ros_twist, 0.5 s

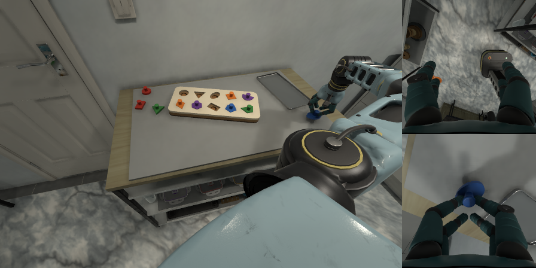R 140 -803 60, 3 -17 -98, 99 15 0, 12, tips 19 -14 131, 19 14 131, -19 9 129, -19 -10 129. L 382 420 247, 0 0 -100, 0 -100 0, 112, tips 19 66 131, 19 -66 131, -19 -66 131, -19 66 131. Base. Head -43 51. Camera 107 -53 551, 46 -43 -78, -68 -73 0

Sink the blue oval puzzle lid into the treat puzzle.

right_twist: {linear: {x: 0.198, y: 0.109, z: 0.071}, angular: {x: 0.00, y: 0.00, z: 0.42}}
right_gripper: {position: 0.000}
right_thumb: {thumb_x: 0.000, thumb_y: 0.000, thumb_z: 0.000}
right_index: {index_x: 0.000, index_y: 0.000, index_z: 0.000}
right_middle: {middle_x: 0.000, middle_y: 0.000, middle_z: 0.000}
right_ring: {ring_x: 0.000, ring_y: 0.000, ring_z: 0.000}
left_twist: {linear: {x: 0.000, y: 0.000, z: 0.000}, angular: {x: 0.00, y: 0.00, z: 0.00}}
left_gripper: {position: 0.112}
left_thumb: {thumb_x: 0.000, thumb_y: 0.000, thumb_z: 0.000}
left_index: {index_x: 0.000, index_y: 0.000, index_z: 0.000}
left_middle: {middle_x: 0.000, middle_y: 0.000, middle_z: 0.000}
left_ring: {ring_x: 0.000, ring_y: 0.000, ring_z: 0.000}
cmd_vel: {linear: {x: 0.000, y: 0.000}, angular: {z: 0.000}}
head: {pan: 0.00, tilt: 0.00}
